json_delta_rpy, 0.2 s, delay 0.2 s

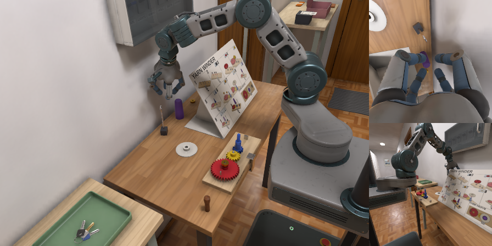R 656 -55 946, 27 -18 -95, 61 -73 31, 36, tips 0 -27 157, 28 0 157, 0 28 157, -28 0 158. Base. Camera 56 713 1500, 45 -66 -60, -85 -52 -7

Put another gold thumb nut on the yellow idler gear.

{"arm": {"position": {"x": 1.4, "y": -38.1, "z": -15.6}, "rotation": {"roll": 1.0, "pitch": 1.3, "yaw": 1.0}, "grip": 0.22}}
